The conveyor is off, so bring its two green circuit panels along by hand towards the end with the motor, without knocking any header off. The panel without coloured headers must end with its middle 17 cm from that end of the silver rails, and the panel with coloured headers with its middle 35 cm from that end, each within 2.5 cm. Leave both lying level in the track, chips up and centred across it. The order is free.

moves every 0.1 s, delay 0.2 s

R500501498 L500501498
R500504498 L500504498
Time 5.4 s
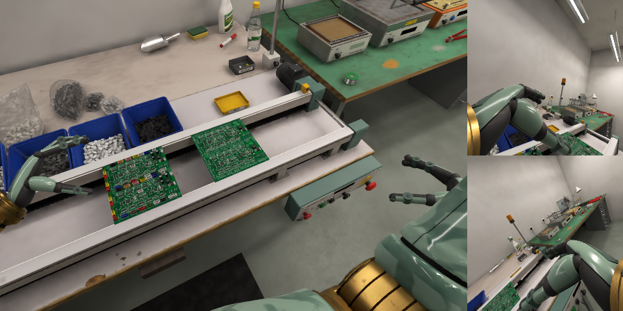C552 R574589310422529556560505580081t513490603i518589604m503590605e573537288 L431591316587532537521543412081t513510603i518411604m503411605e408556241

R499510498e498507501 L500510498e501510502
R499518499e497515501 L500518499e501517501
R500521499e497518500 L499521499e501521501
R500519499e496517500 L499519499e501519501
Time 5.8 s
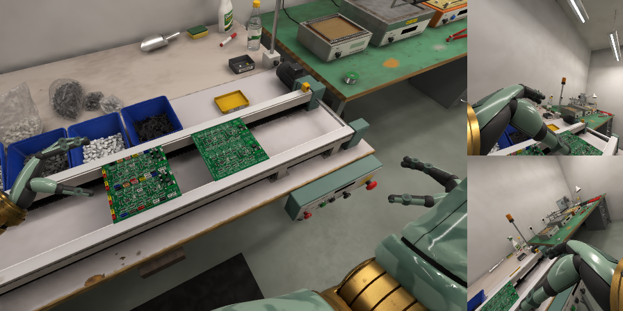C552 R574590310422529556560505580081t513490603i518589604m503590605e574537289 L431592316587532537521543412081t513510603i518411604m503411605e408556241

R499513498e495512501 L500513498e501513500
hold
L500501498
hold
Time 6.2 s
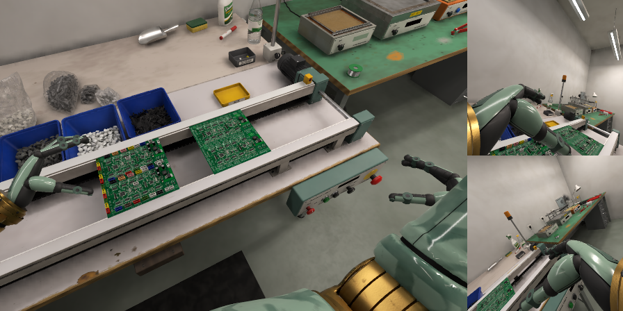C552 R574589310422529556560505580081t513490603i518589604m503590605e573537288 L431591316587532537521543412081t513510603i518411604m503411605e408555241

R500501499
hold
Le498503498
Le493509491
Le489516486
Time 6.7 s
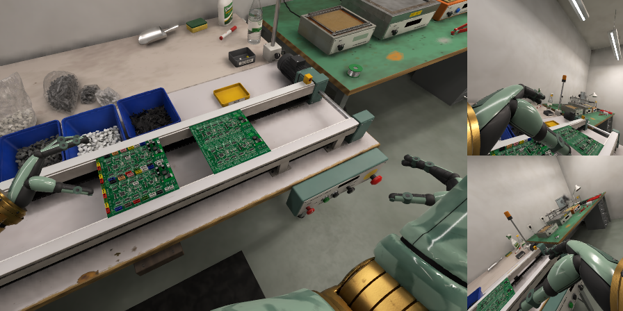C552 R574590310422529556560505580081t513490603i518589604m503590605e573537288 L431591316587532537521543412081t513510603i518411604m503411605e407556240

Le490517486
Le492517488
Le493520490
Le495518492
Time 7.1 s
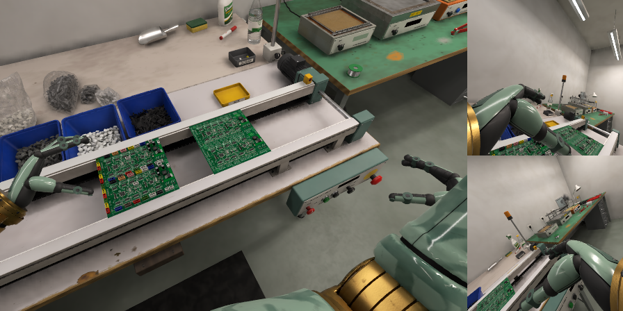C552 R574589310422529556560505580081t513490603i518589604m503590605e573537289 L431591316587532537521543412081t513510603i518411604m503411605e403563234

Le496518493
Le497517494
Re497499501 Le499516495
Le500515497
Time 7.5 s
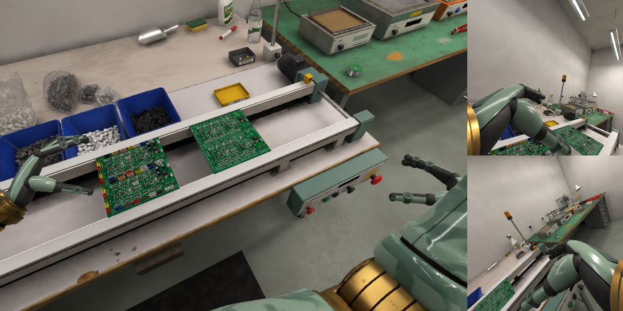C552 R574589310422529556560505580081t513490603i518589604m503590605e573537289 L431591316587532537521543412081t513510603i518411604m503411605e401571230

Le500514498
Le501517497
Le501515499
R498501502501500499500 L499502499500499500500e501509500
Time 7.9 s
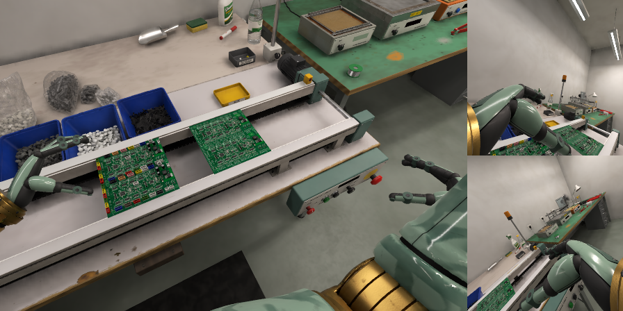C552 R574589310422529556560505580081t513490603i518589604m503590605e573537289 L431591316587532537521543412081t513510603i518411604m503411605e401578228

R494502507503499497500 L498502499500498501500e500503499
R487503517507498494500 L495504499499495503500e499499497
R479504527510497490500 L493506500498492505500e499498494
R473505534511496488500 L492508500497491506500
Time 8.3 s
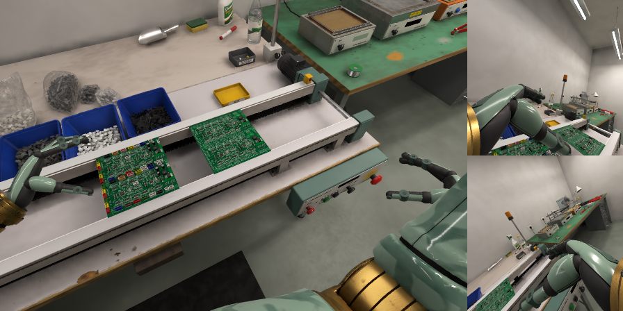C552 R572590313423530556559501581081t513490603i518589604m503590605e572536289 L430591317586533539523543413081t513510603i518411604m503411605e401581226

R469505537512495487500e488498510 L490509500497489507500
R464506536511495485500e484501514 L489510500497488507500
R460508535510495484500e485501513 L489510500497488507500
R457507532509494485500e486501511 L489510500497488507500
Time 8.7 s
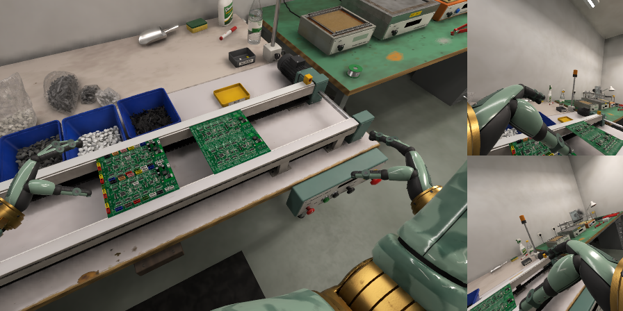C552 R559592329424534556551476583081t513490603i518589604m503590605e568536293 L426595318575543550533542415081t513510603i518411604m503411605e400580222

R454507528508494485500e483501512 L489510500496488507500
R452508525506495484500 L490511500496488508500
R451508523505496485500 L490511500497488508500
R450509521503497485500 L490511500497488507500
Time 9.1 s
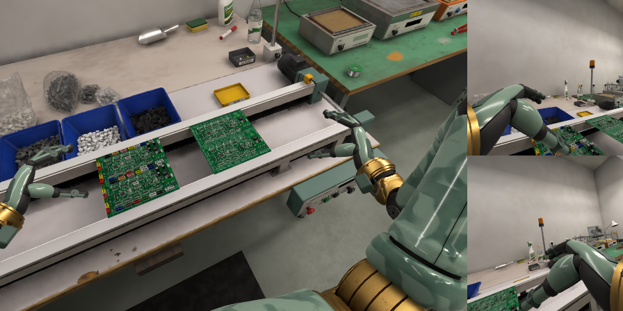C552 R542595341428542555538458582081t513490603i518589604m503590605e563537297 L421599318562552559542541419081t513510603i518411604m503411605e400579220

R449510520502497485500e468501512 L490512500497488507500
R448511518502498486500 L490512500497488508500
R448511517503499487500 L491512500497488508500
R447512515503499488500 L492512500497487508500
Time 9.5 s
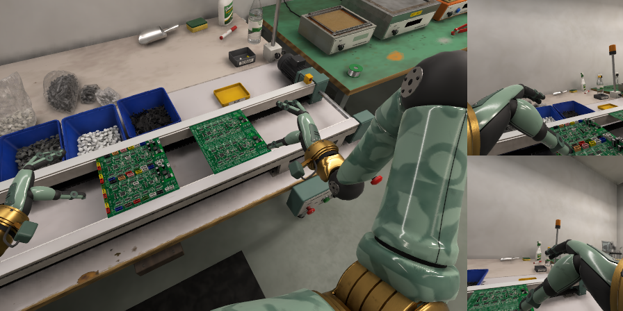C552 R518600352438556554521445581081t513490603i518589604m503590605e547539304 L416605319541563566553543427081t513510603i518411604m503411605e400578220

R447513514503499488500 L492512500497487508500
R448515512503499488500 L492513500497488507500
R448516511503499488500 L493513500497489507500
R449516511502499489500 L494512500497489507500
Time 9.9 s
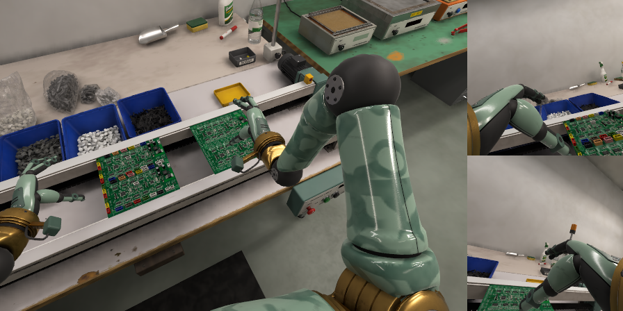C552 R498605358447564556510440579081t513490603i518589604m503590605e532542306 L412609320522569569560546435081t513510603i518411604m503411605e401579222

R452516510502499490500 L495511499497490507500
R462514507502499492500 L496509499498492505500
R474510504501499495500 L498507500499495503500
R487505502500499498500 L500504500499497502500
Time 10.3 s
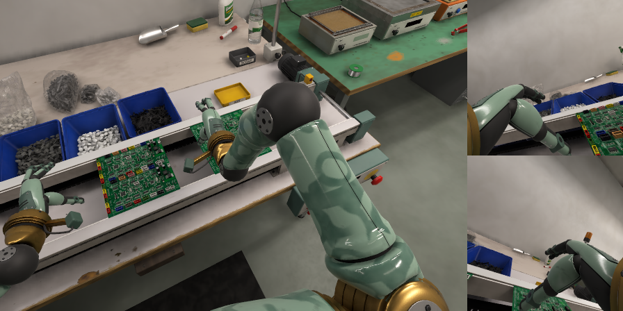C552 R473613364459571558498436577081t513490603i518589604m503590605e512552303 L407615320502574568566550444081t513510603i518411604m503411605e402581227

R496502500
hold
hold
L501501499
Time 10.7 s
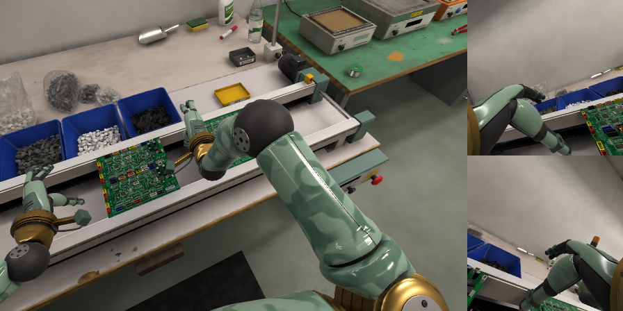C552 R468615364461572557495436577081t513490603i518589604m503590605e510554303 L407616320497574567567551446081t513510603i518411604m503411605e402581228

R502500500
hold
R504500500 L503501499
hold
L502501499
hold
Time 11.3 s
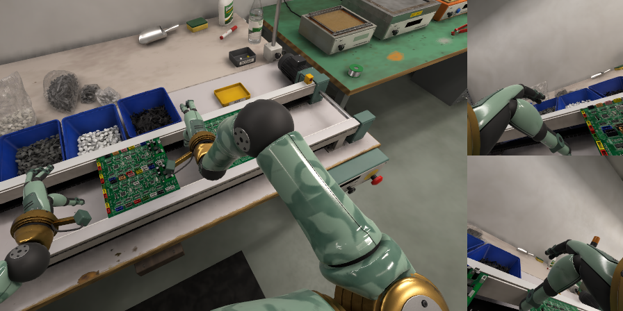C552 R469615365461572558495436577081t513490603i518589604m503590605e510554303 L407617320497574567567551446081t513510603i518411604m503411605e402581229

hold
R503507500
R506515500500501500500
R508521501
R509524503500502500500
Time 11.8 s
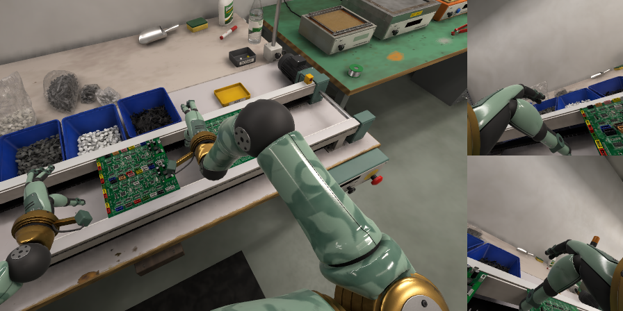C552 R469617365461572558495436576081t513490603i518589604m503590605e510556304 L407617320497574567567551446081t513510603i518411604m503411605e402581229

R512520504500503500500
R514513505500503500500
R516506506500503501500
R519502507499504501500
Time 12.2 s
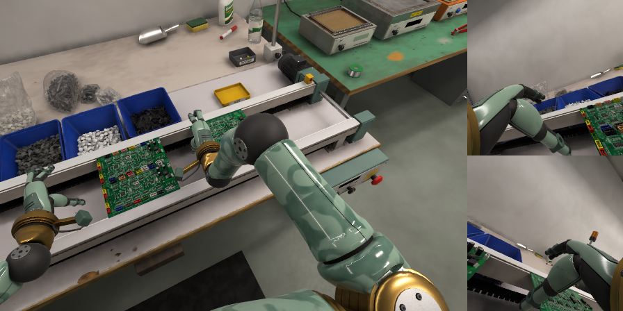C552 R473625367463572559497436577081t513490603i518589604m503590605e511563306 L407617320497574567567551446081t513510603i518411604m503411605e402581228

R526501510499506501500
R533501513499508501500
R540501516500509501500
R544500519500509500500
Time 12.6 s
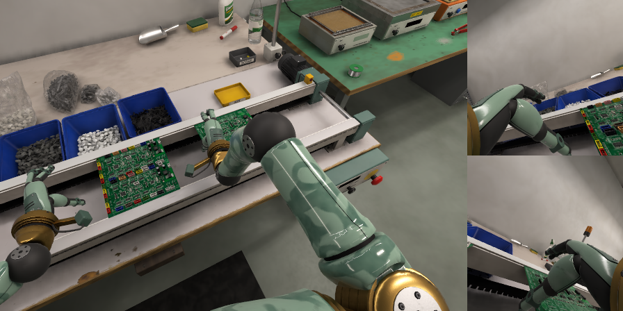C552 R483626371466572561504437577081t513490603i518589604m503590605e515563309 L407617320498574567567551446081t513510603i518411604m503411605e402581229

R545500519500509500500t499500500
R545500519501509500500
R546500518501509500500
R545500518501509500500
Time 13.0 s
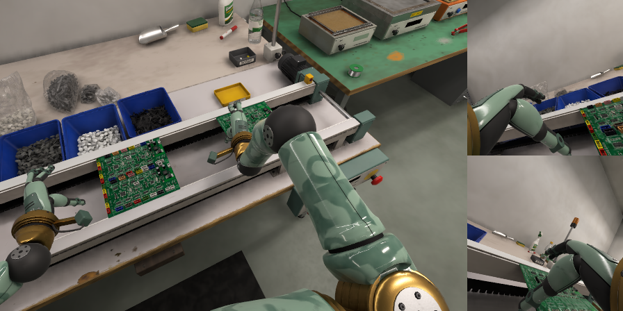C552 R501626380474572565515437576081t514489603i518589604m503590605e524563312 L407617320498574567567551446081t513510603i518411604m503411605e402581228

R541500516501508500500t499500500
R535500513501507500500
R525500509500506500500
R516500506500504500500
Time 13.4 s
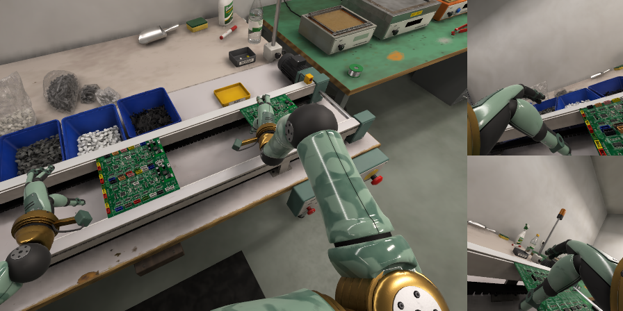C552 R520626388482571568524436573081t513489603i518589604m503590605e531565314 L407617320497574567567551446081t513510603i518411604m503411605e402581228

R508500502
hold
hold
hold
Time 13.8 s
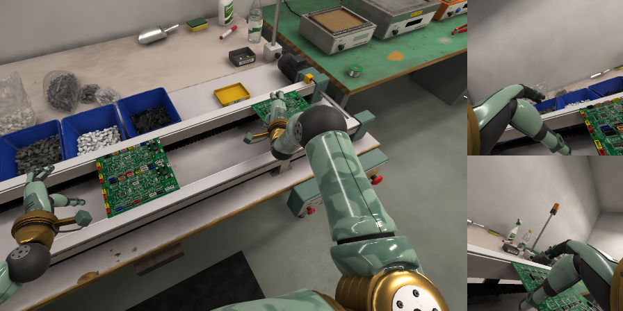C552 R526626391485571569528436572081t513489603i518589604m503590605e533566314 L407617320497574567567551446081t513510603i518411604m503411605e402581228

hold
R500501498
R499501497
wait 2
R499500498 L501502499
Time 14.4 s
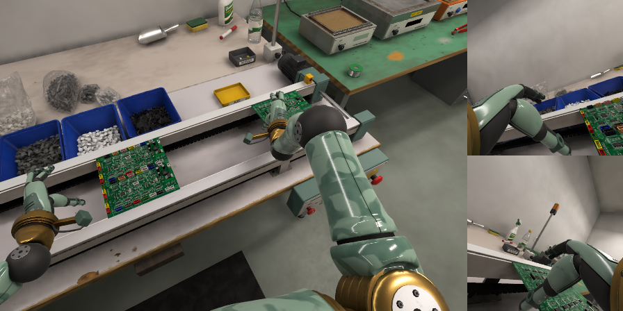C552 R526626390485571569528436572081t513489603i518589604m503590605e532566314 L407617320497574567567551446081t513510603i518411604m503411605e402581228

R495496496500499500500 L502507499
R492491495500498500500 L504514500500501501500
R491479495500498500500 L506521502
R494467495 L507524503500501500500
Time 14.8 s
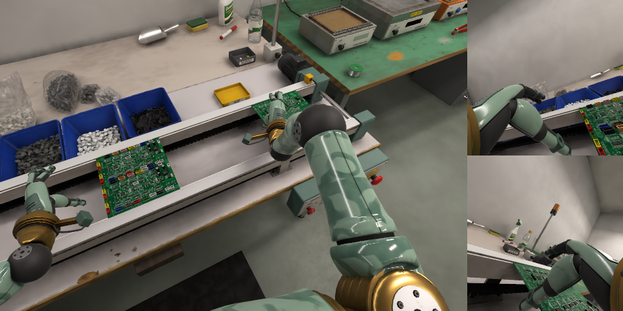C552 R524625390485571569527436572081t513489603i518589604m503590605e532564314 L407619320497574567567551446081t513510603i518411604m503411605e403583229

R505459495 L510519504
R517457494500502500500 L513512505500501500500
R530462492500505500500 L516506506500502500500
R539469491500506500500 L519502508500502500500
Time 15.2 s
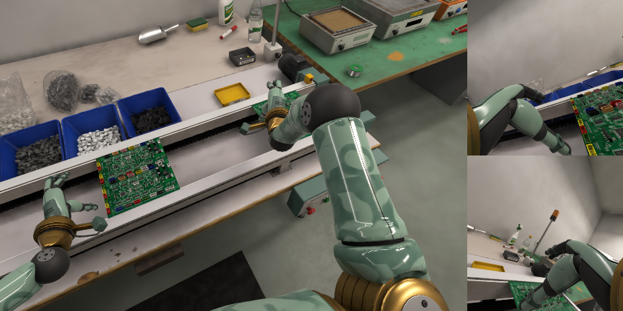C552 R524610388484571568526436572081t513489603i518589604m503590605e535548310 L411627322498574567566551445081t513510603i518411604m503411605e405587234

R540475491499506500500 L526500512500502500500
R537479492499506500500 L534500516501503500500
R528485493500505500500 L540501519501504500500
R517491495500504500500 L543501520501504500500e521508527
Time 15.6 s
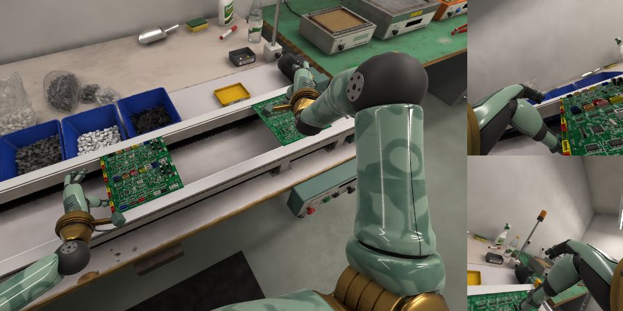C552 R540596385490572569533437571081t513489603i518589604m503590605e544537304 L421628327500574567564551443081t512510603i518411604m503411605e409589242

R508496498 L543500520501505500500e524508527
L543500520501505500500e526506526
L543500520502506500500
L543500520502507499500t502501500
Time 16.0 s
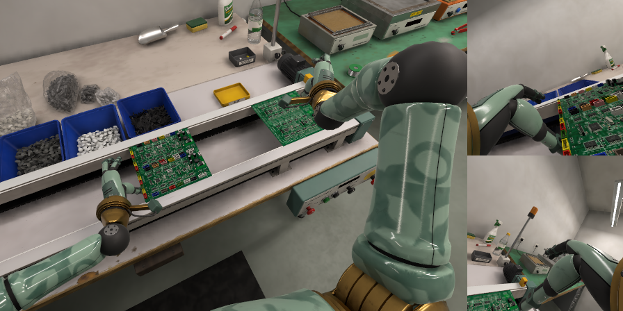C552 R546593383493572569536438569081t513489603i518589604m503590605e546536302 L439628337505573568560552439081t512510603i518411604m503411605e419593253

L543500520502507499500
L543500520502508500500
L542500520502509500500
L541500519502510499500t501500500e534504513
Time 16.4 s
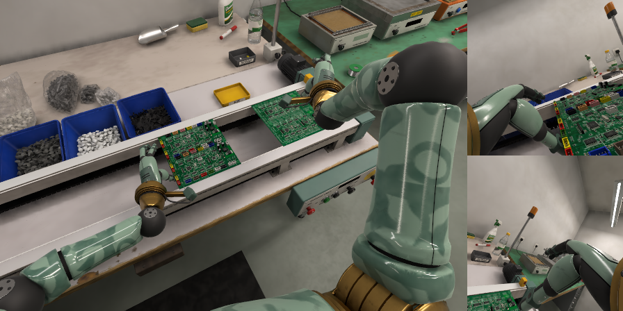C552 R546593383493572569536437569081t513489603i518589604m503590605e546535301 L459628347512571569554554435081t513511603i518411604m503411605e432594263

L538500517502509499500
L532500514502507499500
L523499510502505499500
L515500506
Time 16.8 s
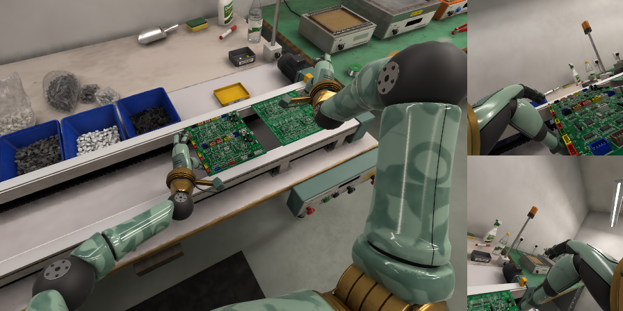C552 R546592383493572569536437569081t513489603i518589604m503590605e545535301 L477628356521570569544556430081t513511603i518411604m503411605e447595267

L507500501501501499500
hold
L499500498500500500500
hold
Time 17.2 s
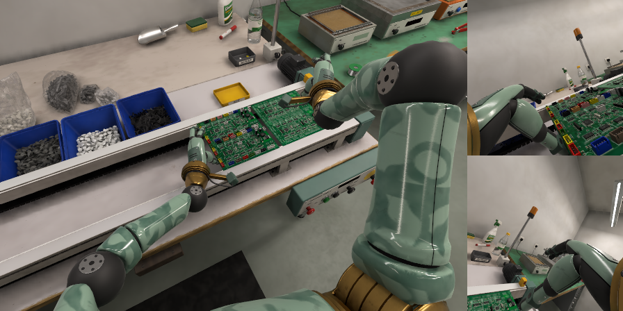C552 R546592383493572569536437569081t513489603i518589604m503590605e545535301 L482628359525568569542556429081t513511603i518411604m503411605e451595268

R500500498 L499500498t500499500
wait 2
L498500497
L497499497t500501500
L498499497
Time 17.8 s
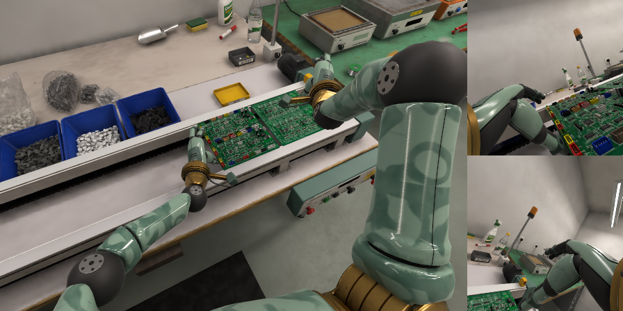C552 R546592383493572569536437569081t513489603i518589604m503590605e545535301 L482628359525568569542556429081t513510603i518411604m503411605e451595268

hold
hold
hold
L494498495500499500500
L488494492499498500500
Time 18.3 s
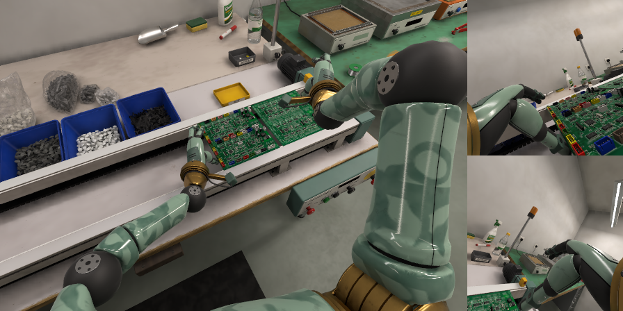C552 R546592383493572569536437569081t513489603i518589604m503590605e545535301 L482628358525568569542556429081t513511603i518411604m503411605e451594268

L483487487499497500500
L480480483499497500500
L482469479499496500500e469483496
L485460477498495501500e473479496
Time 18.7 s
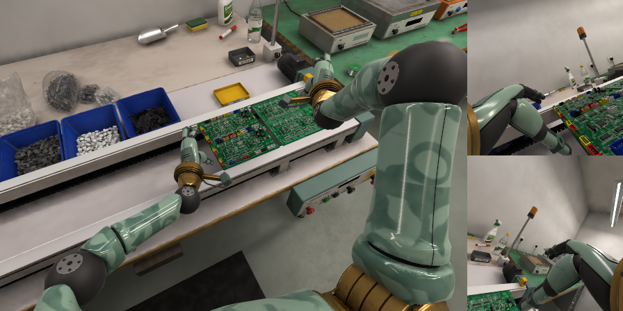C552 R546592383493572569536437569081t513489603i518589604m503590605e545535301 L476623355522569569545555430081t513511603i518411604m503411605e440591267

L488459477498496501500
L490462478498497500500
L493472484499497500500
L495483490
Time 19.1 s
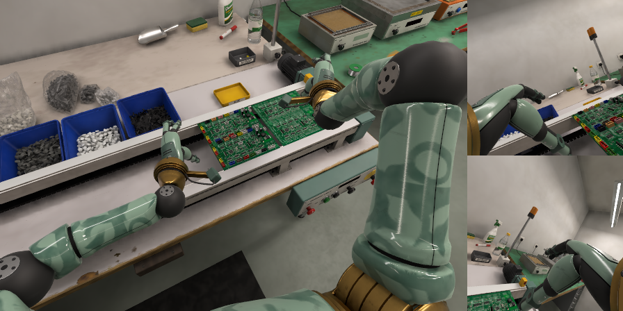C552 R546592383493572569536437569081t513489603i518589604m503590605e546535301 L470607345517571568549554431081t513511603i518411604m503411605e429581265

L498492495
hold
hold
hold
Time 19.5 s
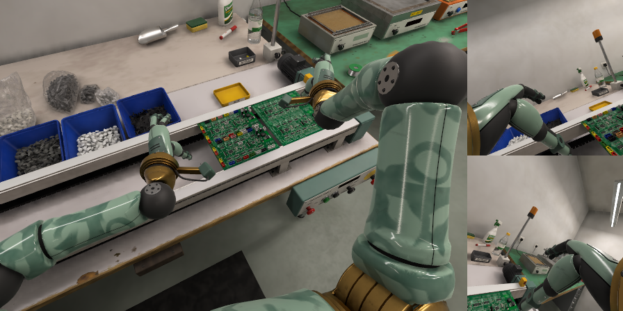C552 R546592383493572569536437569081t513489603i518589604m503590605e545535302 L468600342516572568550553432081t513511603i518411604m503411605e427578264

hold
hold
hold
hold
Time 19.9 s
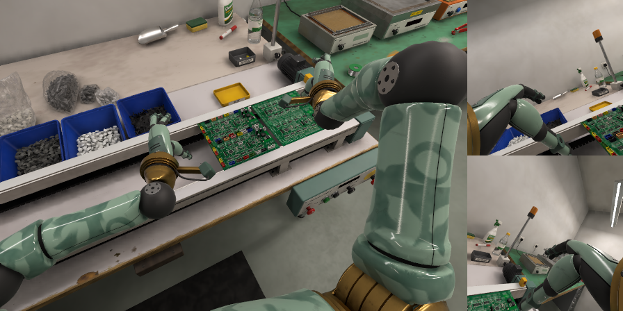C552 R546592383493572569536437569081t513489603i518589604m503590605e545535301 L468600342516572568550553432081t513511603i518411604m503411605e427578264

hold
hold
hold
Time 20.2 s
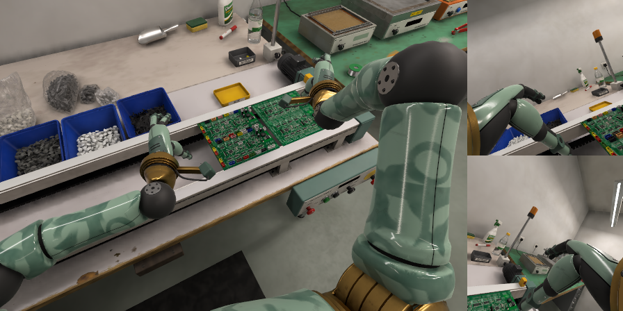C552 R546592383493572569536437569081t513489603i518589604m503590605e545535301 L468600342516572568550553432081t513511603i518411604m503411605e427578264

hold
hold
hold
hold
hold
hold
hold
hold
hold
hold
hold
hold
hold
hold
hold
hold
L500501498
done
